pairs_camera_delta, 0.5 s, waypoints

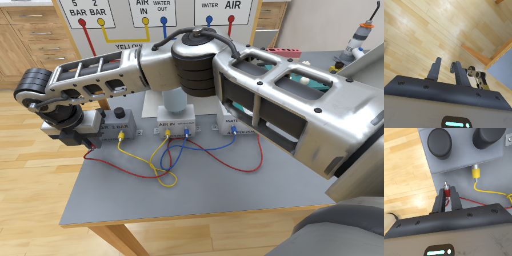R -269 43 505, -1 52 85, 100 -5 5, 14. L -533 129 253, -5 63 78, 89 -33 32, 33. Base. Head -27 46. Camera 1292, 0 -69 -72

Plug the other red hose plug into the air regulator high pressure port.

R: position x=+9 y=-9 z=+10 rotation rx=-0.7 ry=+0.0 rz=-0.1 grip=-14 | L: position x=+0 y=+0 z=+0 | base forward=+0 left=+0 turn_left=+0.0
